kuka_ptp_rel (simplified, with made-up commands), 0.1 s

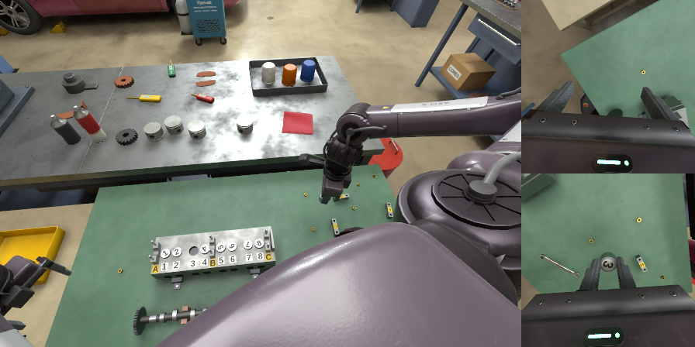R joints 71 94 -103 115 -60 -12 -112, 298 -424 158, 0 0 -100, 66 -76 0, 26. L joints 12 -5 22 98 -27 -110 35, 479 305 182, 0 0 -100, 50 -87 0, 110. Torso joints 833. Base. Head -36 54. Camera 113 -45 789, 47 -34 -81, -59 -81 0

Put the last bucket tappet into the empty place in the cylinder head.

R: PTP_REL {A1 0.39, A2 -2.67, A3 1.27, A4 2.08, A5 -2.32, A6 -1.04, A7 3.73}
R: GRIP(0.0)
L: PTP_REL {A1 -0.03, A2 -0.02, A3 0.01, A4 0.06, A5 -0.01, A6 -0.01, A7 0.00}
